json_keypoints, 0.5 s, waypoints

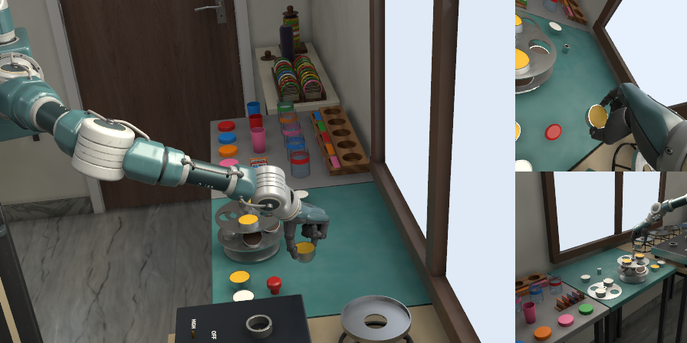R 573 -477 920, 0 0 -100, 92 40 0, 28, tips 15 16 124, 15 75 125, 7 45 63, -10 42 56, -22 42 51. Base. Camera 125 -1631 1745, 26 85 -46, 94 -34 -9
{"arm": {"points": [573.1, -477.2, 1039.8, 551.2, -486.8, 919.8, 595.3, -467.5, 919.8], "thumb": [15.0, 16.4, 124.2], "index": [14.9, 74.5, 125.5], "middle": [6.6, 44.6, 62.9], "ring": [-10.4, 42.5, 55.8], "little": [-22.0, 41.8, 51.1]}, "base": [0.0, 0.0, 0.000]}

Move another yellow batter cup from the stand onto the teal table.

{"arm": {"points": [575.1, -498.7, 972.0, 560.1, -504.5, 852.0, 591.1, -494.2, 852.0], "thumb": [15.8, 28.4, 122.3], "index": [16.1, 62.6, 123.5], "ring": [-10.6, 42.7, 55.5], "little": [-21.6, 41.8, 51.0]}, "base": [-0.1, 0.2, 0.000]}
